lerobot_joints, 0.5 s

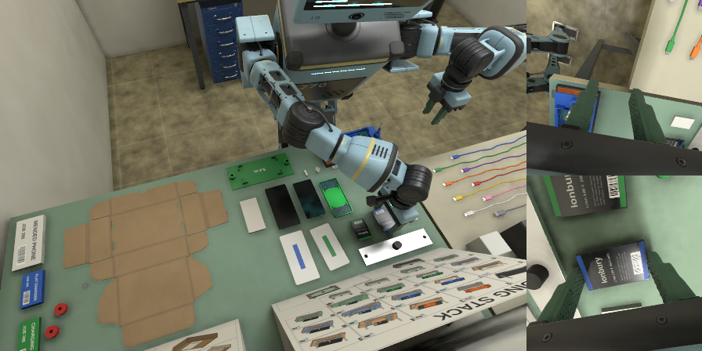R joints 124 -11 -103 47 -77 83 -45, 587 76 21, 0 0 -100, -98 -20 0, 72. L joints 143 65 -85 136 -65 100 -9, 338 262 172, 0 0 -100, 99 14 0, 36. Torso joints 365. Base. Camera 901 -342 867, -52 7 -85, 14 99 0
{"right_j1.pos": 124.0, "right_j2.pos": -10.6, "right_j3.pos": -103.0, "right_j4.pos": 46.6, "right_j5.pos": -77.4, "right_j6.pos": 82.7, "right_j7.pos": -45.3, "right_grip.pos": 66, "left_j1.pos": 142.7, "left_j2.pos": 65.1, "left_j3.pos": -85.4, "left_j4.pos": 135.7, "left_j5.pos": -65.2, "left_j6.pos": 100.3, "left_j7.pos": -9.0, "left_grip.pos": 33, "t1.pos": 365.3, "forward.pos": 0.0, "left.pos": 0.0, "turn_left.pos": 0.0}

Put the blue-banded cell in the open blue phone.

{"right_j1.pos": 130.7, "right_j2.pos": -4.1, "right_j3.pos": -102.1, "right_j4.pos": 65.0, "right_j5.pos": -74.9, "right_j6.pos": 82.9, "right_j7.pos": -46.4, "right_grip.pos": 61, "left_j1.pos": 143.8, "left_j2.pos": 65.1, "left_j3.pos": -86.0, "left_j4.pos": 135.6, "left_j5.pos": -64.7, "left_j6.pos": 100.2, "left_j7.pos": -9.0, "left_grip.pos": 33, "t1.pos": 362.8, "forward.pos": -0.2, "left.pos": -0.2, "turn_left.pos": 0.0}
